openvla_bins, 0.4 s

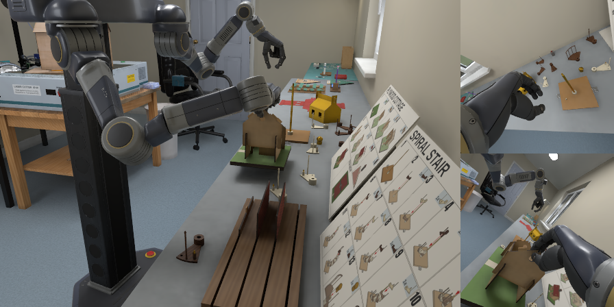R 91 -118 1011, 15 54 83, 18 -84 51, 0, tips 16 42 122, 23 55 126, 6 53 126, -10 40 59, -21 38 54. L 175 -359 1426, 1 94 33, -100 4 -7, 18, tips 15 -30 125, 23 -63 125, 6 -63 125, -10 -40 66, -21 -39 60. Base. Camera 438, 0 -94 -35

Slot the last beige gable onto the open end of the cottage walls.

127 143 134 128 128 128 0 128 128 128 128 128 128 128 128 128 128 128 128 128 128 128 128 128 128 128 128 128 47 128 128 128 128 128 128 128 128 128 128 128 128 128 128 128 128 128 128
